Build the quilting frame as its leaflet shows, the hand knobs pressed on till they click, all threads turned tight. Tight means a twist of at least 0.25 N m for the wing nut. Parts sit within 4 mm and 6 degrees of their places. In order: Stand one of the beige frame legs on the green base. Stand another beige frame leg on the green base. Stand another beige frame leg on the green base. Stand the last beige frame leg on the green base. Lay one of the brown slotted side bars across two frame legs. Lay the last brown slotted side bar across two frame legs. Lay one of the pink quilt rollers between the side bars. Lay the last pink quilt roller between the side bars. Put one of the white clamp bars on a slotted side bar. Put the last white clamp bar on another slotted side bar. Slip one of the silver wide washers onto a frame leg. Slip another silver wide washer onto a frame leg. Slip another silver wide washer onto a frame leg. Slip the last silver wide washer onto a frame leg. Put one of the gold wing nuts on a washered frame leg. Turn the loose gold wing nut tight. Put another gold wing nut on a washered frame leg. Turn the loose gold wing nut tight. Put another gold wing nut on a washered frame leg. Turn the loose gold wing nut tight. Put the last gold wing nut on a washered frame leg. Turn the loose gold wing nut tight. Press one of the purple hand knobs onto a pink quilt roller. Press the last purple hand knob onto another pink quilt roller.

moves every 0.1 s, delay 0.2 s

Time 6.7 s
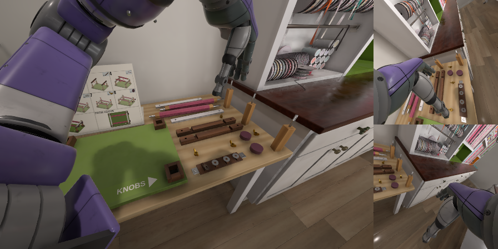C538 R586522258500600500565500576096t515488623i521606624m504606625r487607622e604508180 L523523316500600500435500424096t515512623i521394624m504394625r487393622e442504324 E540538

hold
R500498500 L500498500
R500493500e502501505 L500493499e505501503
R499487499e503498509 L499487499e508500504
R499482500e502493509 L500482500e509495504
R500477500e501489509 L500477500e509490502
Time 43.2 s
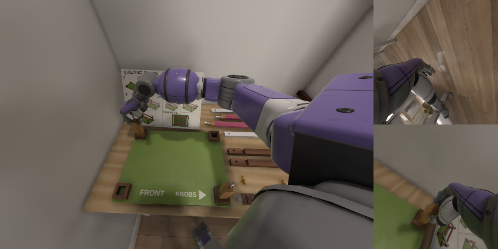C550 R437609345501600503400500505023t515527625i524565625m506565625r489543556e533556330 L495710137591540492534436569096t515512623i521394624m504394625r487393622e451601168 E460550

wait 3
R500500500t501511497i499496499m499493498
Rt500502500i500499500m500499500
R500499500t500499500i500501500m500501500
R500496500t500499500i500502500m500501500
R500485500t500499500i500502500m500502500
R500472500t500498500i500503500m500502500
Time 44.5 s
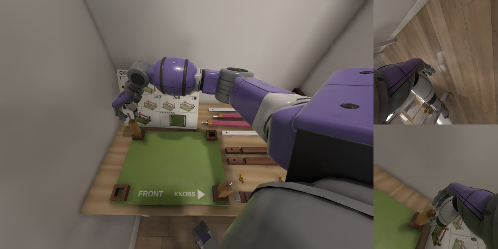C550 R437596344500600503400500504036t515521625i524573626m506572626r489542558e533552332 L496710137592540493533436569096t515512623i521394624m504394625r487393622e451601167 E460550

R542475503499510499500r501499504
R551489504499512500500r501499504
R554499504500512500500
R555502504500512500500
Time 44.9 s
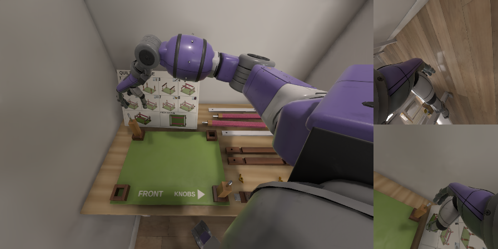C550 R450582345501600502401501515060t515509625i524584625m506585626r490541564e544544334 L496710137592539493533436569096t515512623i521394624m504394625r487393622e451601167 E460550

R554503504500512500500
R555503504499513500500
R555504504499512500500
R554503504499512500500
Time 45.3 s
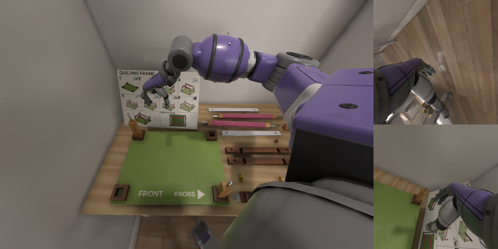C550 R472583347501600503405500532061t515509625i524584625m506585626r490540566e566542329 L496710137592540493533436569096t515512623i521394624m504394625r487393622e451601167 E460550

R554503504500512499500
R555503505500513499500
R555504505499513500500
R555503504499512500500
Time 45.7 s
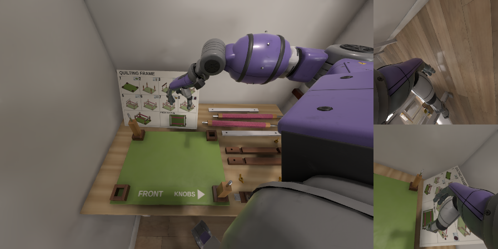C550 R495584348501600502412500548061t515509625i524584625m506585626r490540566e586535319 L496710137592540493533436569096t515512623i521394624m504394625r487393622e451601167 E460550

R556503504500512500500e531474462
R554503504500512500500
R555503505500513500500
R555504504499513500500
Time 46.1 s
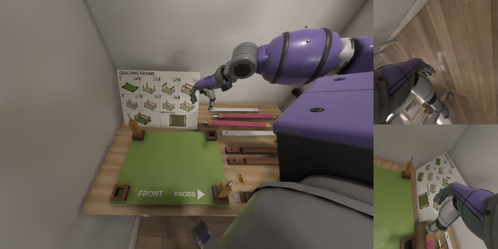C550 R520585351501600502424499565061t515509625i524584625m506585626r490540566e604521300 L496710137592540493533436569096t515512623i521394624m504394625r487393622e451601167 E460550

R555503504499513500500
R554503504500512500500e511484467
R555503504500512499500e509487469
R555503504500512500500e507488471
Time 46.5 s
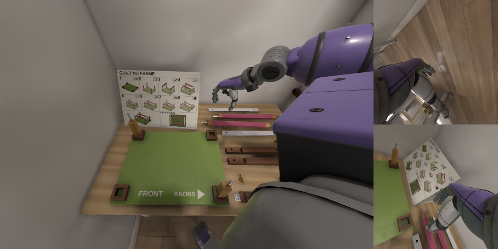C550 R540586352501600501435500576061t515509625i524584625m506585626r490540566e609514289 L496710137592540493533436569096t515512623i521394624m504394625r487393622e451601167 E460550

R554503504500513500500e505489475
R555503505500513500500e504492478
R556503505500513500500e503495480
R555503504500512500500e503499482
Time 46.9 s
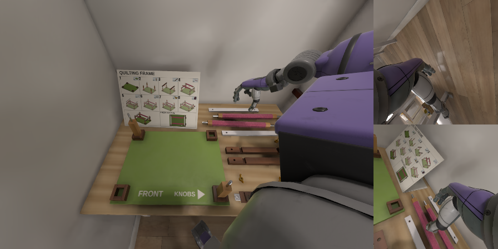C550 R563588353501600501450499587061t515509625i524584625m506585626r490540566e612508277 L496710137592540493533436569096t515512623i521394624m504394625r487393622e451601167 E460550

R555503504500512499500e504503484
R555502504500513499500
R555503505500513500500
R554503504500512500500
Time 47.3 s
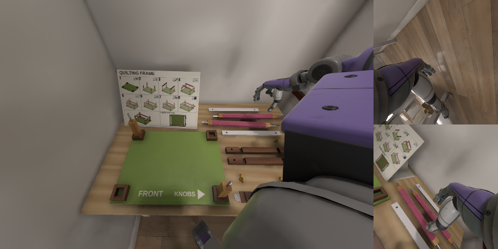C550 R586589355501600501466499594061t515509625i524584625m506585626r490540566e613508269 L496710137592540493533436569096t515512623i521394624m504394625r487393622e451601167 E460550

R554503504500512500500
R556503504500513499500
R555503504500513500500
R555503504500513500500
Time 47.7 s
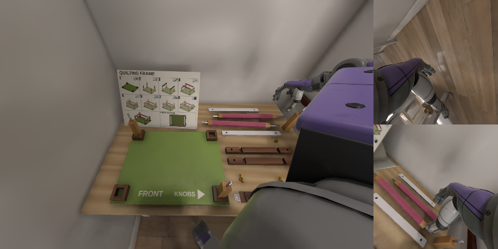C550 R608590357500600501483499599061t515509625i524584625m506585626r490540566e615512265 L496710137592540493533436569096t515512623i521394624m504394625r487393622e451601167 E460550

R553503504500512500500
R550503504500511499500
R541502504500509499500
R529501502500507499500
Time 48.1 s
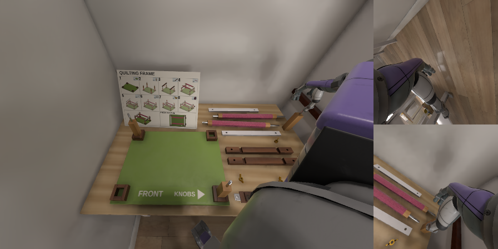C550 R633592359500600500502500600061t515509625i524584625m506585626r490540566e616520267 L496710137592540493533436569096t515512623i521394624m504394625r487393622e451601167 E460550

R515500501500504499500
hold
hold
hold
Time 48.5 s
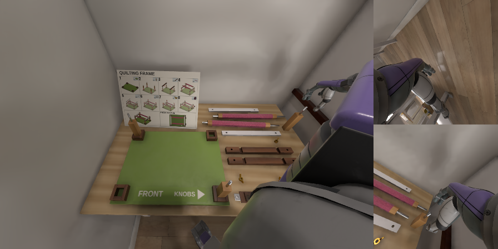C550 R641592359500600500509500600061t515509625i524584625m506585626r490540566e616522269 L496710137592540493533436569096t515512623i521394624m504394625r487393622e451601167 E460550

hold
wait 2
R500512502500499500500t500503500i499495500m500495500
R500525504500498501500
R500534505t500503500i500495500m500495500
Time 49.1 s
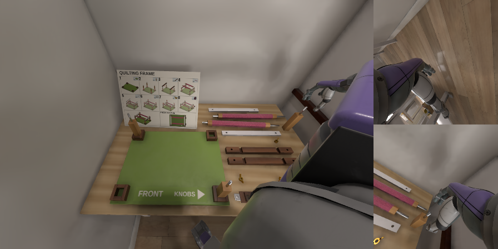C550 R641592359501600500509500600061t515509625i524584625m506585626r490540566e616523269 L496710137592540493533436569096t515512623i521394624m504394625r487393622e451601167 E460550

R500536504500499500500t500503500i500495500m500495500
R499534501t500503500i500495500m500494500
R499529500t500503500i500495500m500494500
R500521500t500504500i500495500m500494500
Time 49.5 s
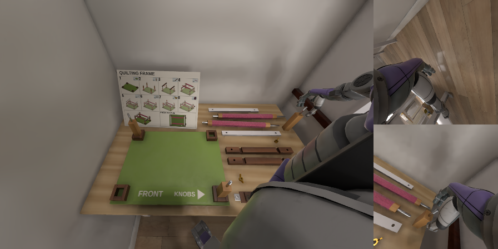C550 R641604361500600500507500600051t515512625i524578626m506579626r490540566e615529272 L496710137592540493533436569096t515512623i521394624m504394625r487393622e451601167 E460550

R500513500t500505500i500495500m500494500
R500506500t500505500i500495500m500494500
Rt500505500i500494500m500494500
Rt500506500i500494500m500494500
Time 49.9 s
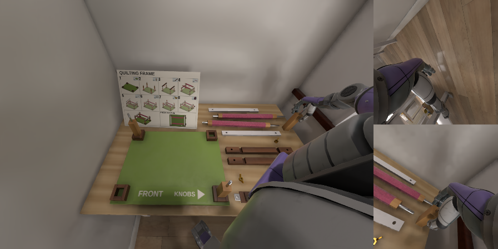C550 R640614361500600500507500600038t515517625i524571626m506570626r490540566e615535275 L496710137592540493533436569096t515512623i521394624m504394625r487393622e451601167 E460550

Rt500506500i500494500m500494500
Rt500507500i500494500m500494500
Rt500502499i500494499m500499499
Rt500507498i500498499m500497498
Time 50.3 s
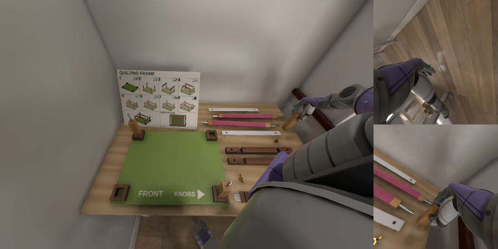C550 R641614361500600500507500600026t515523625i524564626m506564626r490540566e615535275 L496710137592540493533436569096t515512623i521394624m504394625r487393622e451601167 E460550

Rt501515496i499496498m500494497r500500498
Rt502521495i499493498m499491497r500500497
Ri499492497m499491496
Ri498491497m499490496r500500497
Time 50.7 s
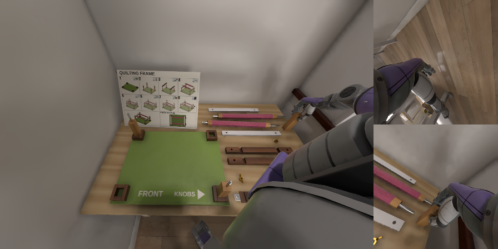C550 R640614361500600500507500600024t515524624i524563625m507563626r490541565e615535275 L496710137592540493533436569096t515512623i521394624m504394625r487393622e451601167 E460550

Ri498491497r500500497
R500498500t501519495
R500486500r500500497
R498473500
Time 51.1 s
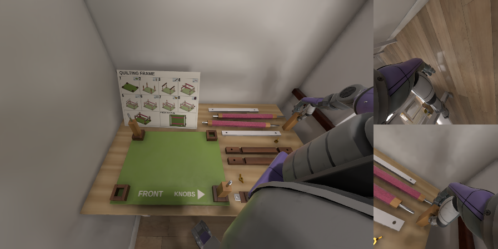C550 R641614361500600500507500600023t515525625i523563625m506562625r490541561e615535275 L496710137592540493533436569096t515512623i521394624m504394625r487393622e451601167 E460550

R489466499500498500500r500501497
R477467498
R464478497500498500500
R453489497500498500500r499501499
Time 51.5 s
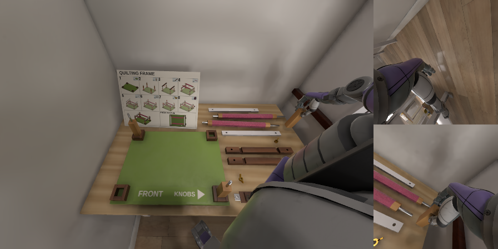C550 R639605361500600500506500600023t515525625i523563625m506562625r490541558e615529272 L496710137592540493533436569096t515512623i521394624m504394625r487393622e451601167 E460550

R448496497500498500500
R447497496500498501500
R447497496500498501500
R446497495499498501500e489475513
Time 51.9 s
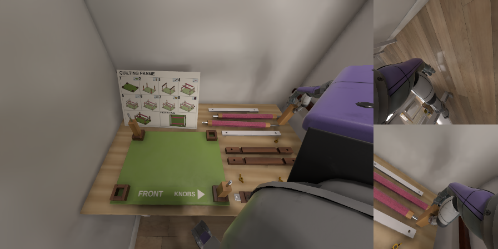C550 R619599359501600500503500600023t515525625i523563625m506562625r490542556e613510272 L496710137592540493533436569096t515512623i521394624m504394625r487393622e451601167 E460550

R446498495499498501500e499499500
R446497496500498501500e506514493
R449496497
R447497497500498501500
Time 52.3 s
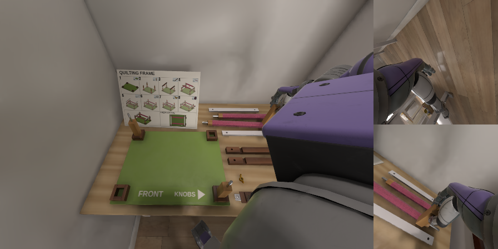C550 R597597357500600500500500600023t515525625i523563625m506562625r489542556e612506274 L496710137592540493533436569096t515512623i521394624m504394625r487393622e451600167 E460550

R448497496500498500500
R447497496500497500500
R449497496
R448497496500498501500
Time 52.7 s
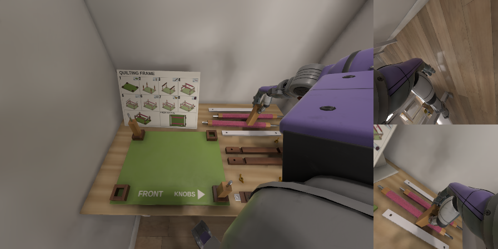C550 R575596356500600500497500600023t515525625i523563625m506562625r489542556e613512277 L496710137592540493533436569096t515512623i521394624m504394625r487393622e451601167 E460550

R451497496500498501500
R460498497e494514522
R475498498500499500500
hold
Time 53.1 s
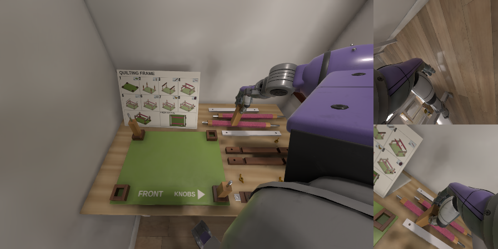C550 R557595354499600500495500600023t515525625i523563625m506562625r489542556e611516284 L496710137592540493533436569096t515512623i521394624m504394625r487393622e451601167 E460550

hold
hold
hold
B499500499
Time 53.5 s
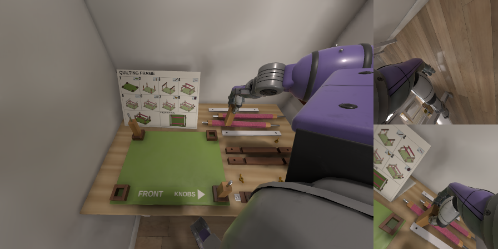C550 R551594354500600500494500600023t515525625i523563625m506562625r489542556e610519288 L496710137592540493533436569096t515512623i521394624m504394625r487393622e451600167 E460550

R500500500t500519495r500501499 B492501490
B478504473
B463508455
B452510442
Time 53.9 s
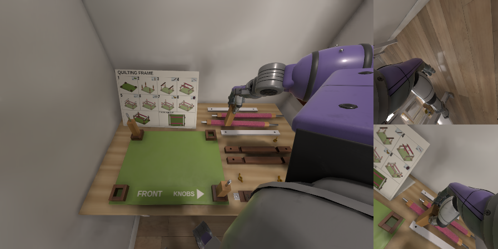C550 R551595354500600500494500600023t515525624i523563625m506562626r489543556e610518288 L496709137592539492533436569096t515512623i521394624m504394625r487393622e451600166 E460550

B448511437
B450511438
B457509447
B469506462
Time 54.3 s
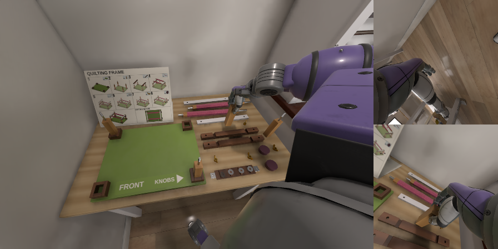C550 R551594354499600500494500600023t515525624i523563625m506562626r489543555e610519288 L496710137591540493533436569096t515512623i521394624m504394625r487393622e450600167 E460550

B485503481
hold
hold
hold
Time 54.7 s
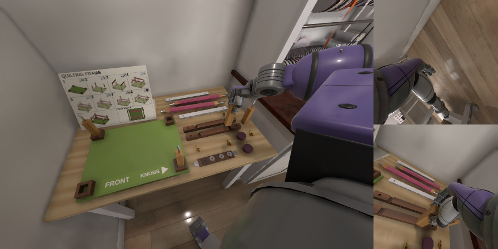C550 R551594354499600500494499600023t515525624i523563625m506562626r489543555e610519288 L496710138592540493533436569096t515512623i521394624m504394625r487393622e450601168 E460550

hold
hold
hold
hold
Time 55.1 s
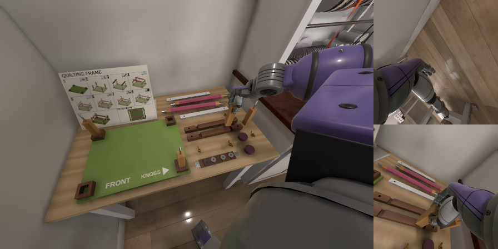C550 R551594354499600500494500600023t515525624i523563625m506563626r489543555e610519288 L496710137592540493533436569096t515512623i521394624m504394625r487393622e451600167 E460550

R495491501
R488483502500499500500
R472488505500498500500
R458498509500497500500
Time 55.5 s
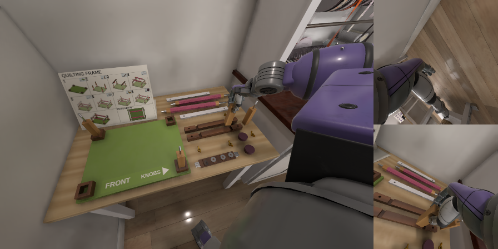C550 R550592354499600500494500600023t515525624i523563625m506563626r489543555e610519288 L496710137592540493533436569096t515512623i521394624m504394625r487393622e451600167 E460550

R450504511500496500500
R450505511500496500500
R450505510500496500500
R449505510500496500500
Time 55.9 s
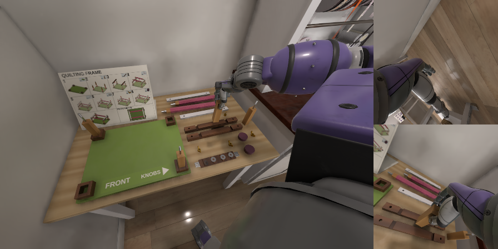C550 R533591358499600500489500599023t515525624i523563625m506563626r489543555e604523300 L496710137592539493533436569096t515512623i521394624m504394625r487393622e451600167 E460550

R450505510500496500500
R450505510501497500500
R450504510501497500500
R450504509500496500500e458514526
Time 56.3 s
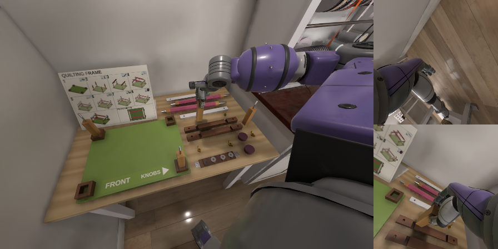C550 R512593362500600499484500599023t515525624i523563625m506563626r489543555e591532315 L496710137592540492533436569096t515512623i521394624m504394625r487393622e451600167 E460550

R451504510500496500500e459512522
R450505510501496500500e456511520
R453505509501496500500
R456505509
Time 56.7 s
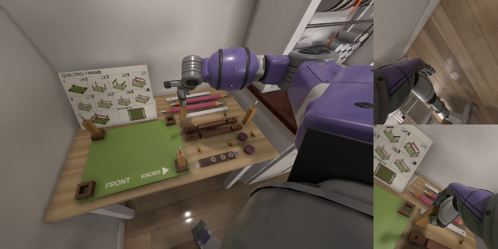C550 R491595366500600499479501598023t515525624i523563625m506563626r489543555e574539326 L496710137592540492533436569096t515512623i521394624m504394625r487393622e451600167 E460550

R470508506500498500500
R482512503
R494509501
hold
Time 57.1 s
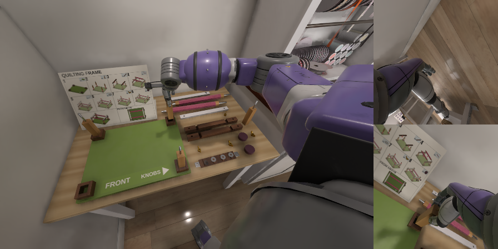C550 R476599369501600500475501597023t515525624i523563625m506563626r489543555e556544332 L496710137592540492533436569096t515512623i521394624m504394625r487393622e451600167 E460550

hold
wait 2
R501501500
R500503501
R500505501
